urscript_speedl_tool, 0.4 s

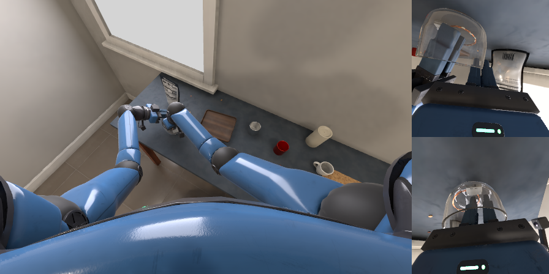R -188 786 473, -28 94 20, -77 -9 -63, 16. L -199 747 533, 73 57 39, -49 3 87, 9. Camera 815, 0 89 46, 100 0 0

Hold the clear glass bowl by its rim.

speedl(in_tool([-0.001, 0.001, 0.019, 0.00, 0.00, 0.00]), a=5) # right
rq_move(211) # right
speedl(in_tool([0.000, 0.000, 0.000, 0.00, 0.00, 0.00]), a=5) # left
rq_move(239) # left
